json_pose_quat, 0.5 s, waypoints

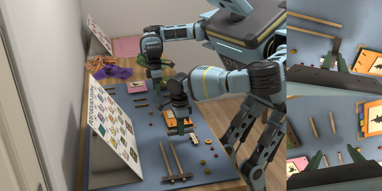R 454 -197 82, 0 1 -100, 30 95 1, 80. L 533 157 64, 0 1 -100, -31 -95 -1, 19. Base. Camera 1072 1084 763, -35 -83 -44, -90 43 -9
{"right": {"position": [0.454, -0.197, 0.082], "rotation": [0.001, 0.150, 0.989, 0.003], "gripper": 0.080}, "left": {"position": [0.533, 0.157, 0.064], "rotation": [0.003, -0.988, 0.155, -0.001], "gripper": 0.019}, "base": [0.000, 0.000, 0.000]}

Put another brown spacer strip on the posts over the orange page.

{"right": {"position": [0.459, -0.367, 0.087], "rotation": [0.000, 0.154, 0.988, 0.003]}, "left": {"position": [0.492, 0.108, 0.064], "rotation": [0.002, -0.988, 0.156, 0.000], "gripper": 0.010}}
